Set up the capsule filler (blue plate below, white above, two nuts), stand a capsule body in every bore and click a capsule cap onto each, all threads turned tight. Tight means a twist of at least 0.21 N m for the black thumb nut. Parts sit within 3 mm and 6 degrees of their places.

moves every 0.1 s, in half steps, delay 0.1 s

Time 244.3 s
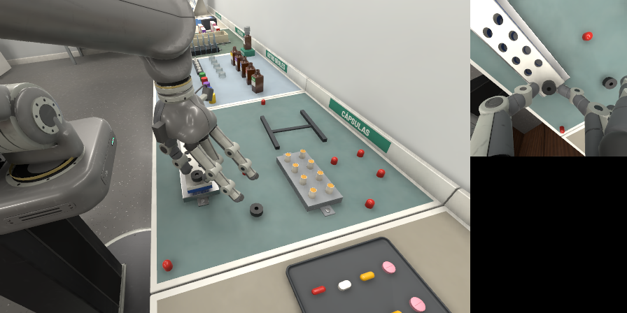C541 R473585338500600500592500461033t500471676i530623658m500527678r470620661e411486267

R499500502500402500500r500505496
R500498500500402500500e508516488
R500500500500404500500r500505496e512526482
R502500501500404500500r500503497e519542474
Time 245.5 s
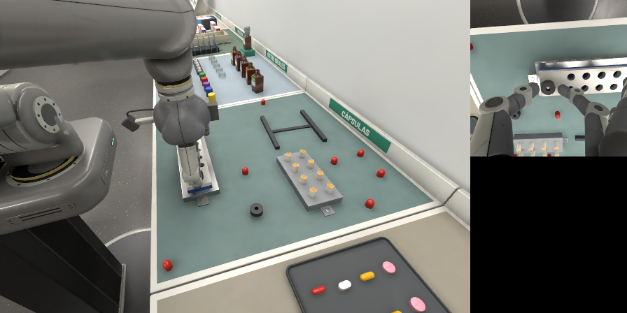C541 R473585338500600500484500599033t500471676i530624657m500527678r470625657e416498259

R498500499500408500500e504504498
R500500500500408500500
R500500500500408500500
R500500500498408499500e503504499
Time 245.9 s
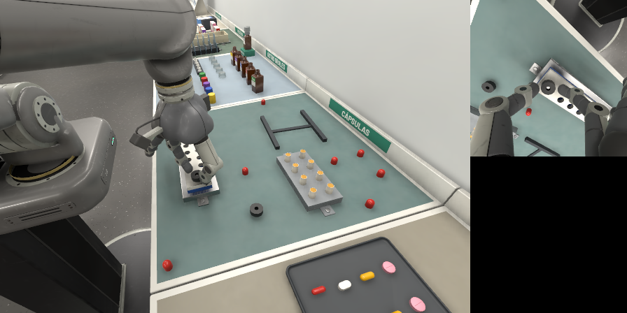C541 R473585338500600501422500563033t500471676i530624657m500527678r470625657e417500259

R500500500498410499500
R500500500500420500500
R500500500500434500500e503504499
R500504500500452500500
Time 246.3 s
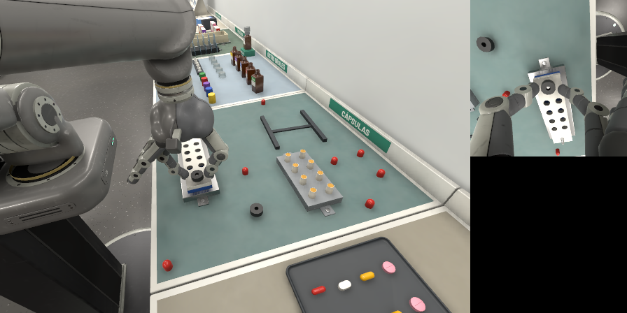C541 R473585338500600500400500494033t500471676i530624657m500527678r470625657e417500258

R500508500500470500500
R500506500500486500500
hold
hold
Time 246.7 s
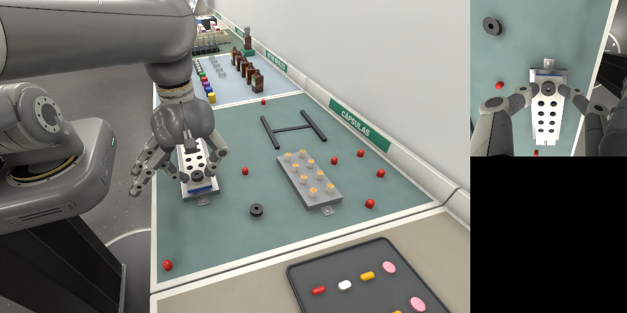C541 R473586338500600500404500474033t500471676i530624657m500527678r470625657e417501258

R499500502500508500500t500504500m500495500
R499500502500518500500m500496500
R500500500500534500500t500504499i500498502m500494498r500498502
R500500500500550500500t500502500i500501500m500497500r500500501e503502499
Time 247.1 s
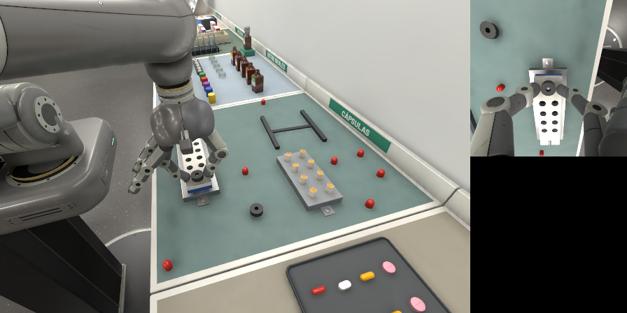C541 R473586338500600500402500480028t500473676i530624657m500524678r470625657e417501258

R500498500500570500500t500504500m500496500
R500500500500586500500t500499500m500501500
R500500500500592500500t500504499i500498502m500492497r500498502e501498503
R500500500500592500500t500509497i500495504m500485494r500495504
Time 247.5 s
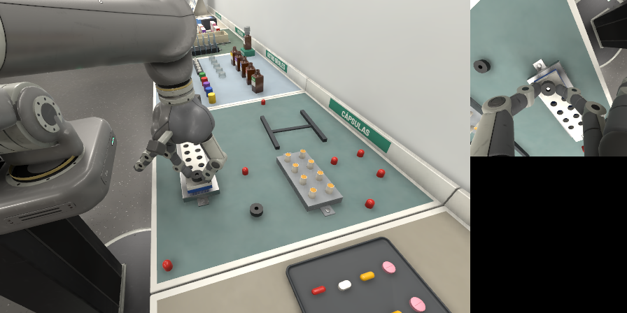C541 R473586338500600500405500532024t500475676i530624657m500522678r470624658e417500259

R500500500500592500500t500513496i500491507m500481493r500491507e500500500
R500498500500594500500i500492507r500492507
R500498500500594500500t500513496i500492506m500482493r500492506
R500500500500592500500i500492506r500492506e497498501
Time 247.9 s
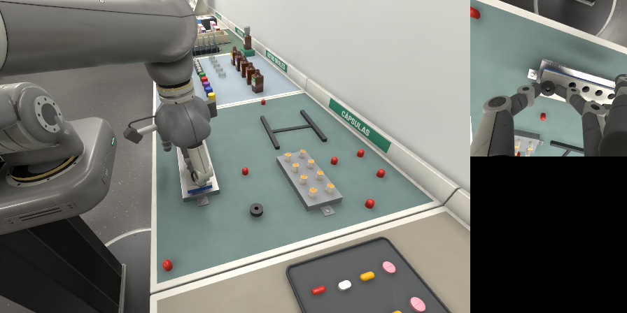C541 R473586338500600500459500591021t500476675i530616664m500520677r470616665e417500259

R498498499500592500500i500492505r500492505
R498498499500592500500i500492505r500492505
R498500499500594500500e498498499
R498498499502594501500i500493504m500481493r500494503
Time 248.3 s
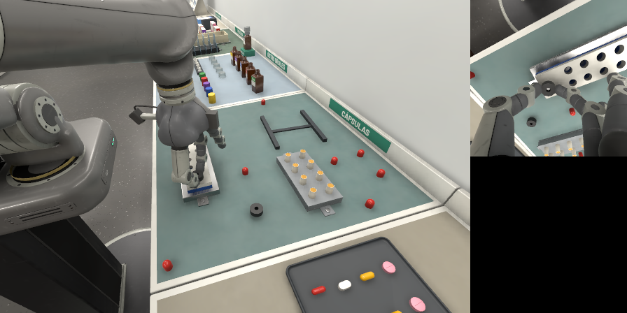C541 R473586338500600499529501596021t500476675i530606671m500520677r470606671e417498260

R497498501502592501500
R499498502500592500500r500496502e496494502
R499498502500594500500i500497501r500495502
R497498501500594500500e496494502
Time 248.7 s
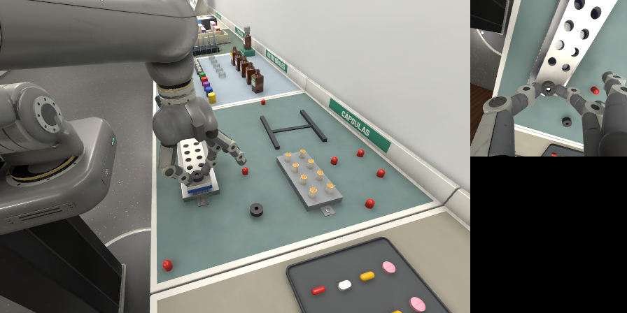C541 R473586338500600500585500552021t500476675i530600674m500521677r470600674e416497260

R497498501500592500500i500497501r500496502
R499498502500592500500i500496501r500497501e497494505
R499498502500594500500
R499498502500594500500
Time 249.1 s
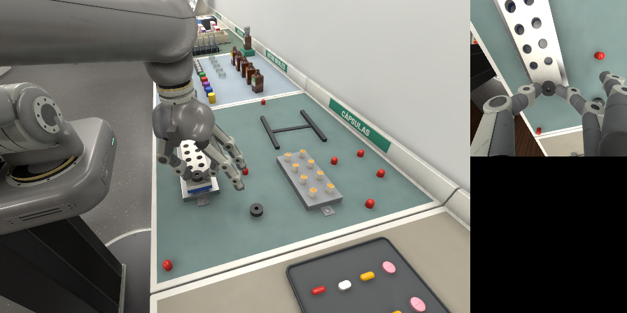C541 R473586338500600500599500483021t500477675i530596676m500521678r470595676e415496261

R499498502500592500500e498492503
R499498502500592500500
R499498502500594500500
R499498502500594500500e496490507
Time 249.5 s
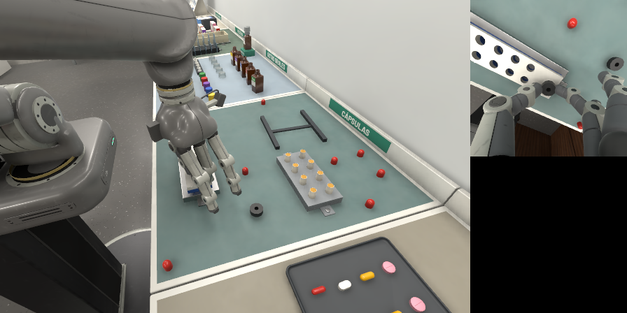C541 R473586338500600500569500428021t500477675i530595676m500521678r470594676e415493262

R499498502500592500500
R499498502501592498500e494490506
R499498502501594498500
R500498500500594500500
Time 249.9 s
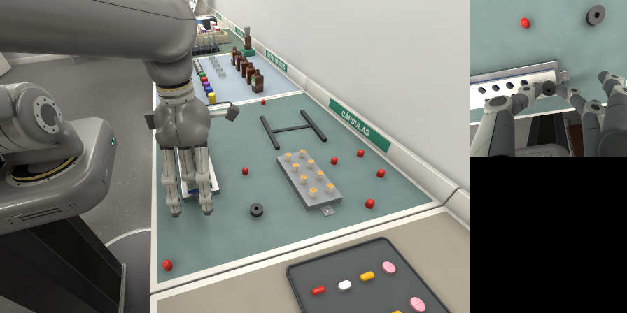C541 R473586338500600500495500400021t500477675i530595676m500521678r470594676e414491264

R500498500500596500500e495488511
R500498500500586500500
R500498500501556498500
R499498502500530500500
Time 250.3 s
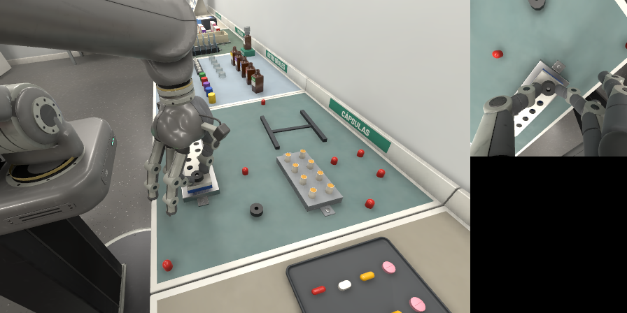C541 R473586338500600500438500422021t500477676i530595676m500521678r470594676e412487266

R500498500500520500500
R500498500500518500500e490480515
R499498502500518500500e479450542
R499498502500518500500e467422574
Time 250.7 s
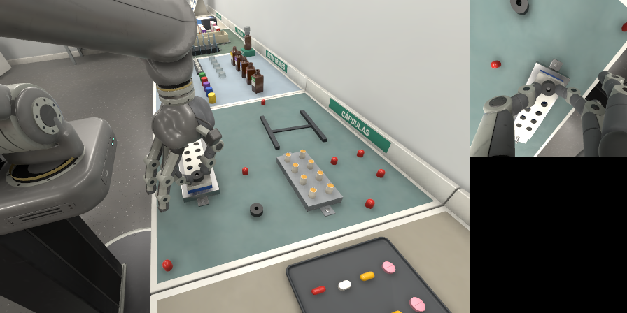C541 R473586338500600500423500436021t500477676i530595676m500521678r470594676e411484269

R500498500500518500500e465420585
Re479454553
hold
R500498500503500499500
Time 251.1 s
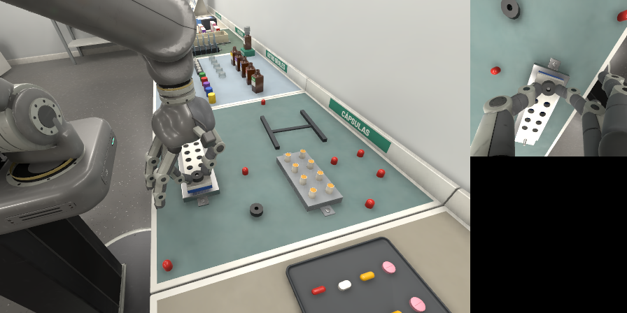C541 R473586338500600499416499445021t500477676i530595676m500521678r470594676e406470284

hold
R500498500500498500500t500508497m500486495
R500498500500492500500t500502499m500496499
R500496500500484500500t500499500m500501500
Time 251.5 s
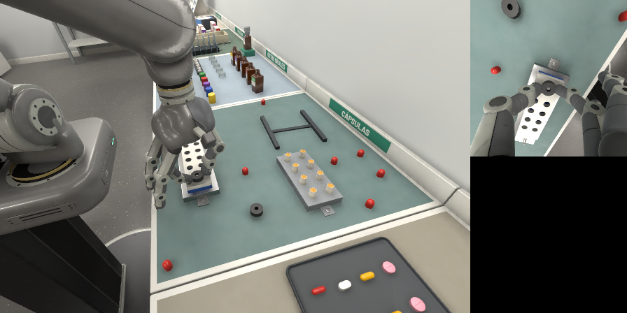C541 R473586338500600500417500444021t500476676i530595676m500521678r470594676e406470283

R500494500500474500500t500498500m500502500
R500494500500460500500t500497500m500503500
R500496500500432500500t500496500m500504500
R500498500500408500500i500505498r500506497e511528466
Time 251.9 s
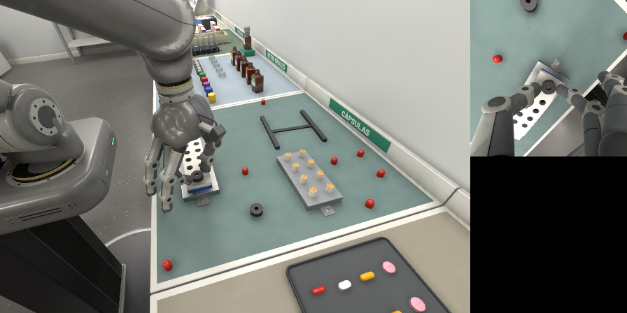C541 R473585338500600500435500424027t500474676i530595676m500524678r470594676e406472281

R502498501500400500500i500515492m500503500r500518491
R500498500500402500500i500522488r500520489
R499500502500402500500t500499500i500519488r500519488e513530470
R499500502500402500500i500514490r500513490
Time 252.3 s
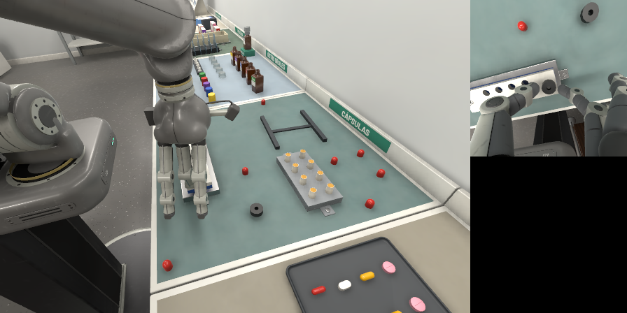C541 R473585338500600500506500400033t500471676i530613667m500527678r470612667e408478274

R500500500500404500500r500509492
R500500500500404500500i500503497r500505496e511524481
R500500500500404500500i500505496r500503497
R501500498500404500500
